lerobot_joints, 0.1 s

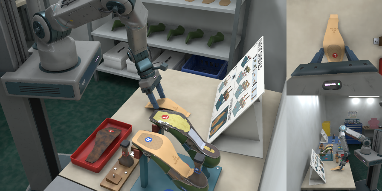R joints 32 60 41 138 -131 51 -48, 455 12 36, 38 -13 -92, -24 -97 3, 68. Torso joints 592. Camera 567 -1048 793, -14 81 -56, 99 14 -3
{"j1.pos": 32.4, "j2.pos": 59.8, "j3.pos": 41.5, "j4.pos": 137.5, "j5.pos": -131.0, "j6.pos": 50.5, "j7.pos": -48.0, "grip.pos": 62, "t1.pos": 592.2}

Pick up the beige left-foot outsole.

{"j1.pos": 32.8, "j2.pos": 59.0, "j3.pos": 42.0, "j4.pos": 137.7, "j5.pos": -130.0, "j6.pos": 49.9, "j7.pos": -48.8, "grip.pos": 61, "t1.pos": 593.5}
